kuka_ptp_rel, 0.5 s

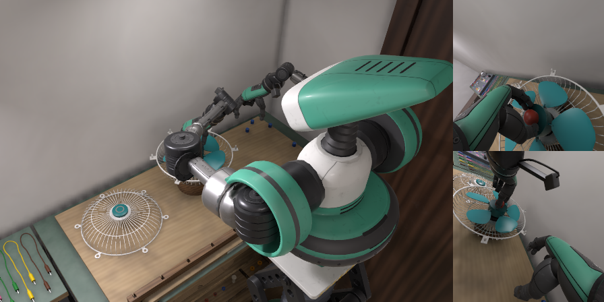R joints 34 46 -24 96 65 -73 -17, 527 -243 234, 0 1 -100, 77 64 1, 76, tips 15 1 124, 24 92 125, 6 92 125, -10 40 66, -21 39 60. L joints 81 3 -94 66 49 -97 116, 547 -3 202, 1 -1 -100, -63 -78 0, 36, tips 15 -22 124, 23 -73 126, 7 -73 125, -10 -40 66, -22 -39 59. Torso joints 399. Base. Camera -349 637 1159, 56 -49 -67, -64 -77 4

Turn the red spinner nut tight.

R: PTP_REL {A1 0.08, A2 -0.07, A3 -0.09, A4 0.05, A5 -0.12, A6 -0.05, A7 0.12}
R: GRIP(76.9)
L: PTP_REL {A1 -1.86, A2 -15.84, A3 5.69, A4 -30.69, A5 1.62, A6 -7.68, A7 12.20}
